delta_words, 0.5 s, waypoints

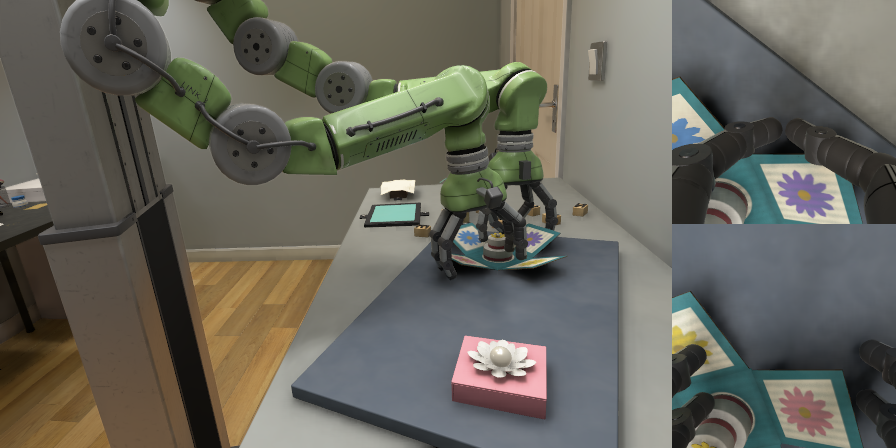R 203 295 658, 12 99 1, -98 12 -13, 99, tips 18 -58 147, 18 57 147, -18 58 146, -18 -58 147. L 303 301 788, -3 100 -4, 100 3 8, 2, tips 18 8 147, 18 -9 147, -18 -62 147, -18 62 147. Base. Camera 1166, -3 31 95, 99 11 0

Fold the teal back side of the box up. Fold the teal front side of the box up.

R right 20 up 15 away 6 tipaway 3 cw 5 tipleft 4 open 1t500500500i500500500m500500501r500500500 L left 22 up 18 near 9 tipnear 6 cw 3 close 1t500499500i500501500m500501500r500499501 B500500500
